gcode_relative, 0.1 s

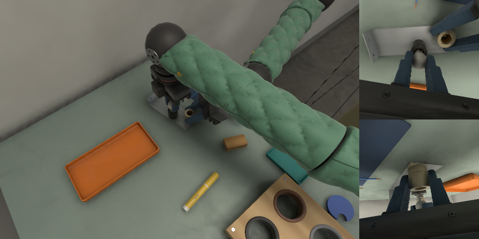R 761 79 23, 68 -8 -73, 11 99 0, 30. L 810 63 63, -1 0 -100, -50 87 0, 21. Camera 813 428 586, -3 -51 -86, -100 9 -1

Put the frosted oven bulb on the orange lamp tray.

T1 G91 G1 X0.0 Y0.0 Z0.0 A0.0 B0.0 C0.0 S0.0
T2 G91 G1 X-0.3 Y-0.3 Z2.1 A0.0 B0.0 C0.0 S15.0
